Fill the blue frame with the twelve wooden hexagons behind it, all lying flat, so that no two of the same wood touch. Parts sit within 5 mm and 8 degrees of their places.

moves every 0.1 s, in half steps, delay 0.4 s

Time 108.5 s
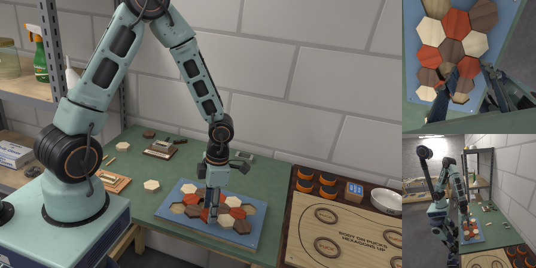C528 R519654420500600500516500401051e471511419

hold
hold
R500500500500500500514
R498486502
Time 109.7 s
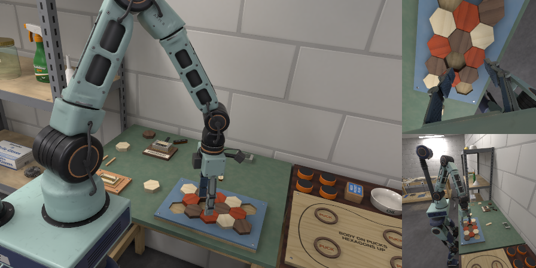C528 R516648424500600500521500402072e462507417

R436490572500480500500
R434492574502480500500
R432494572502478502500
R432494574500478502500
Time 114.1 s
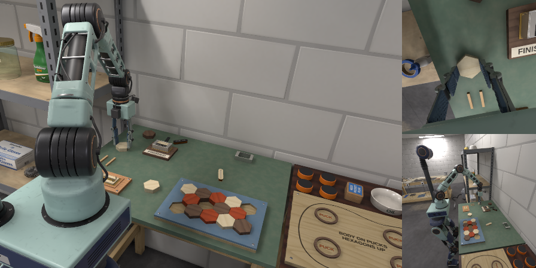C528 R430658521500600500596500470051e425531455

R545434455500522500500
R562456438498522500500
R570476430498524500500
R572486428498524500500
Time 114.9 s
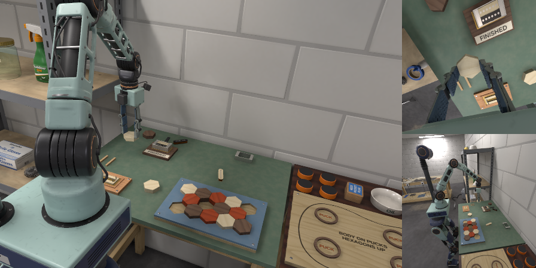C528 R442638510500600501588500452051e430514438

R572504428500522498500
R572508428498522500500
R572508428498524500500
R572508430498524500500
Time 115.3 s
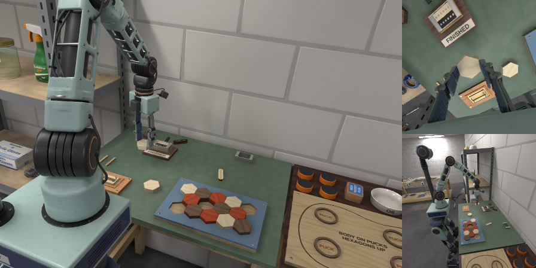C528 R458637493500600500577501437051e436509430

R572510426498522498500
R572510428500522498500e520498491
R572510428500522500500
R572512430498522500500
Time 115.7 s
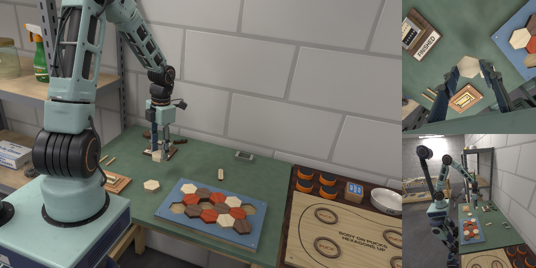C528 R476638475499600500563501422051e442506424

R574514428498524498500
R572514430500524498500
R570516430500524500500
R566518434498522500500
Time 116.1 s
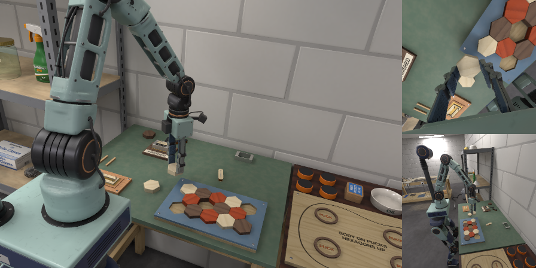C528 R492640458499600501549501413051e447505421

R554518446498522498500
R539520461500522498500
R523520479500514498500
R510516492500508498500
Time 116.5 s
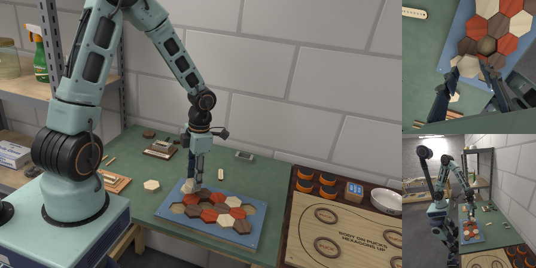C528 R508644442499600500532501405051e456506420

R500508498
hold
hold
hold
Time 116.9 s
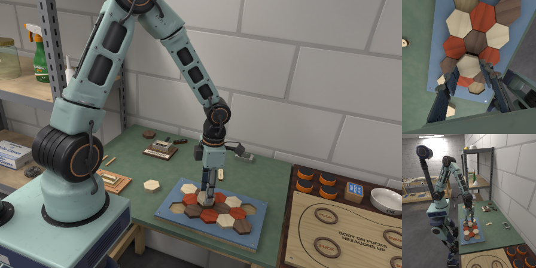C528 R517648433500600500518500402051e464509422

R500502500
R502504502
R502508502
R500510500
R498510500
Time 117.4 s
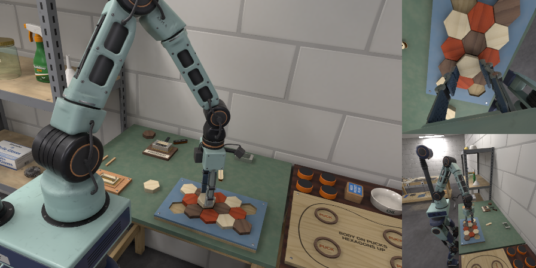C528 R517649433501600500516500401051e464510422

R498512500
R500512500
R500510500
R500506500
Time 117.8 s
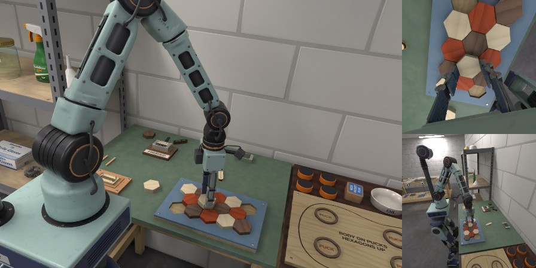C528 R517651433500600500516500401051e465511423

hold
hold
R500500500500500502510
R500500500500500502507
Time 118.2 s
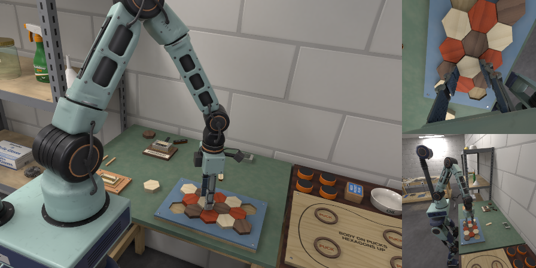C528 R517653433500600500516500401051e467512424

hold
hold
R500498500500500498514
R494482504
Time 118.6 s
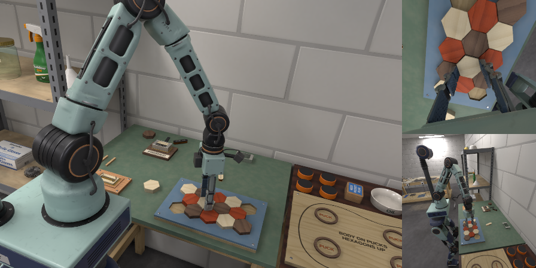C528 R517653433500600500516500401052e467512424

R482466509500502500500
R457462521500510500500
R433468534498516500500
R417482542498518500500
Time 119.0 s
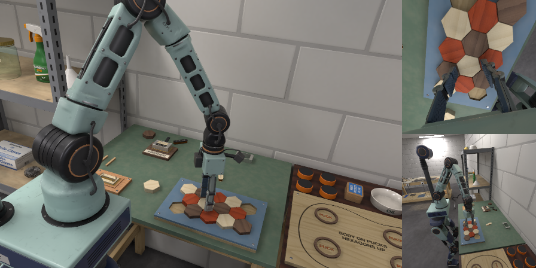C528 R517653433500600500516500401060e467512424

R413496543500520500500
R413504543500520502500
R413508543500520502500
R413514543500520500500
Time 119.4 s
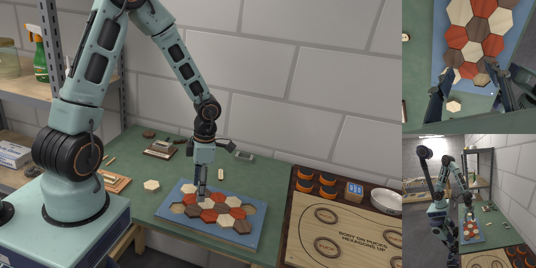C528 R511647437500600500511500401072e456507421

R413518541500520500500
R425520536500520502500
R443518528500518502500
R463514519502514502500
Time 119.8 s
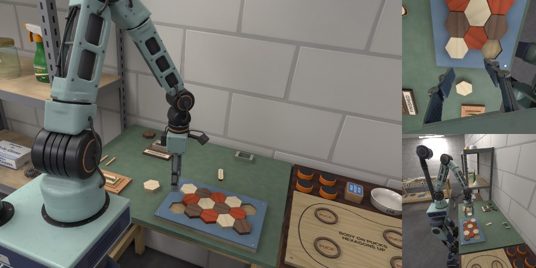C528 R489646448500600500494500400072e445505421

R478512511502508502500
hold
R500502500500502500500
hold
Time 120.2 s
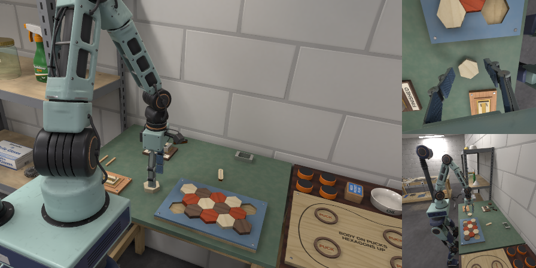C528 R474650455501600499481499402072e437506425

R500500500
hold
R500512500
R500524500
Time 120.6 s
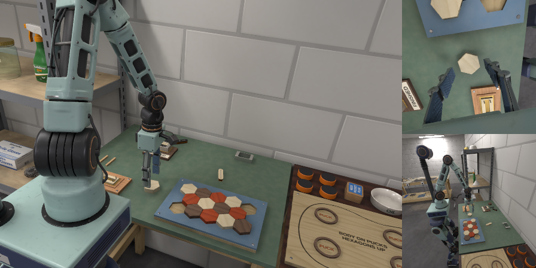C528 R470652457500600500476500403072e436507427

R500526500
R498522500500500500491
R498514500
R500508500
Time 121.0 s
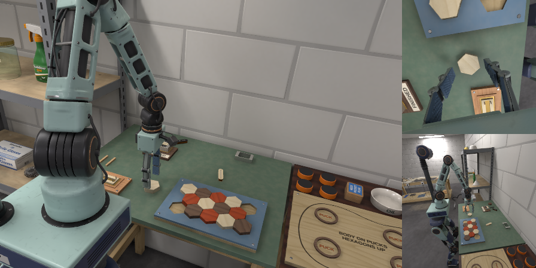C528 R470654457500600500475500403072e437507428

hold
hold
R500500500502500500480
hold
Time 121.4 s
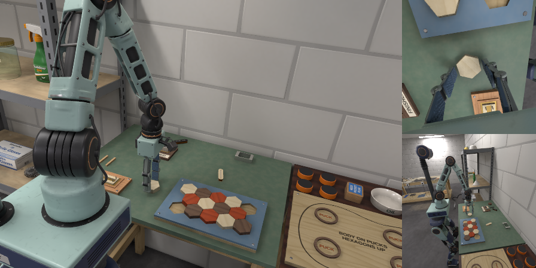C528 R470658457500600500475500403063e438510432

R500500500500500500500
hold
R502498500
R506482494500498500500
